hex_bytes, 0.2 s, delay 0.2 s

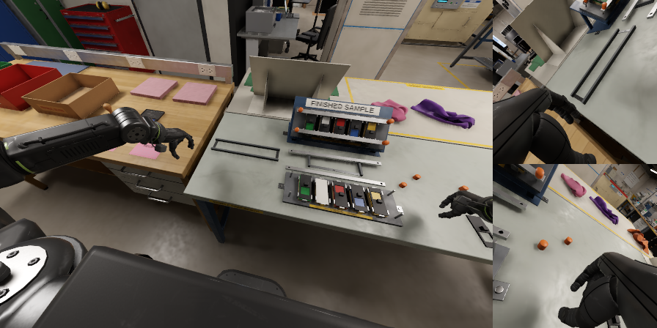R 599 486 200, -2 100 0, 62 1 79, 14, tips 13 21 104, 12 58 105, 5 36 62, -9 34 55, -18 33 50. L -226 444 407, 0 100 0, -55 0 -84, 50, tips 12 -8 104, 20 -70 105, 6 -71 106, -8 -34 55, -18 -33 50. Base. Camera 1426, 0 79 62, 100 0 0

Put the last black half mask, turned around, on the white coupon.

6D89358058087F8B0DD1D800800800800800800800800800800800800800800800800800800800800800602800800800800800800800800800800800800800800800800800800
